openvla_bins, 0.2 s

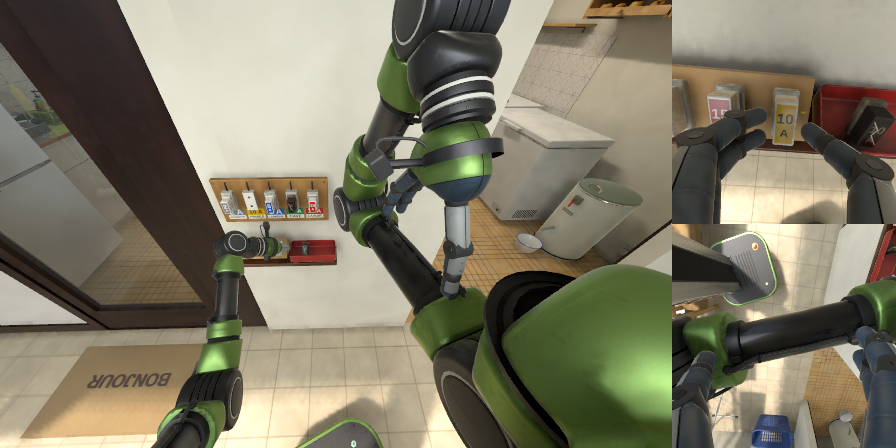R 111 20 303, -2 74 68, -23 -66 71, 126, tips 0 -75 146, 12 74 147, -12 74 147. L -225 93 847, -1 14 99, 100 -1 1, 32, tips 0 25 145, 12 -24 147, -12 -24 147. Base. Camera 1530, 0 -74 -67

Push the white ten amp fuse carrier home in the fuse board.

128 128 128 128 128 128 255 128 128 128 128 128 128 128 128 128 128 129 136 128 128 128 66 128 128 128 128 128 128 128 128 128 128 128 128
